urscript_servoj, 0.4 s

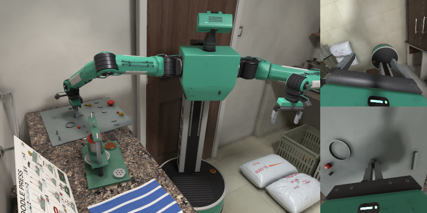R joints 113 48 105 94 73 57 -72, 94 -794 22, -1 1 -100, -89 -46 1, 8. L joints 84 68 -72 126 96 -101 58, 448 317 188, 0 0 -100, 0 -100 0, 110. Torso joints 682. Base. Camera 1448 -392 814, -88 7 -47, 7 100 3
servoj([1.9801, 0.8449, 1.8373, 1.6345, 1.2715, 0.9962, -1.2592]) # right
rq_move(237) # right
servoj([1.4721, 1.1885, -1.2585, 2.1965, 1.6717, -1.7705, 1.0138]) # left
rq_move(0) # left
set_torso([0.682])
set_base([0.000, 0.000, 0.0000])

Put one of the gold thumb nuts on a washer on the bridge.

servoj([1.9534, 0.8856, 1.8498, 1.5087, 1.2544, 1.0182, -1.1653]) # right
rq_move(255) # right
servoj([1.4728, 1.1866, -1.2587, 2.1962, 1.6717, -1.7717, 1.0154]) # left
set_base([0.000, 0.000, -0.0001])
